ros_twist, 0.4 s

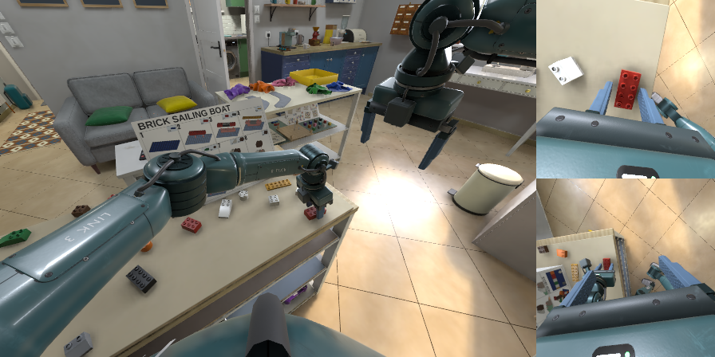R 452 -252 300, 13 -17 -98, -80 -60 0, 110. L 520 -147 35, 9 -20 -98, -90 -44 0, 45. Base. Head 0 40. Camera 114 0 504, 76 0 -64, 0 -100 0

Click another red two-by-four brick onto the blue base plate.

right_twist: {linear: {x: 0.000, y: 0.000, z: 0.000}, angular: {x: 0.00, y: 0.00, z: 0.00}}
right_gripper: {position: 0.110}
left_twist: {linear: {x: 0.000, y: 0.000, z: -0.002}, angular: {x: 0.00, y: 0.00, z: 0.00}}
left_gripper: {position: 0.005}
cmd_vel: {linear: {x: 0.000, y: 0.000}, angular: {z: 0.000}}
head: {pan: 0.00, tilt: 0.00}
